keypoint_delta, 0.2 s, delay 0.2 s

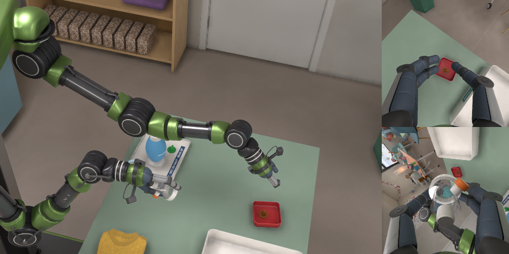R -6 1228 934, 81 58 7, -57 74 36, 48, tips 0 -34 145, 12 33 147, -12 30 146. L 345 1341 1083, 54 81 24, 31 7 -95, 23, tips 0 20 145, 12 -19 146, -12 -19 146. Base. Camera 2414, 3 72 70, 100 -5 0

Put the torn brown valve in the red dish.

R500459500492510506509488495t500518496i500480495m500489497 L500459500499499503502499495t500500500i500500500m500500500 B500500500
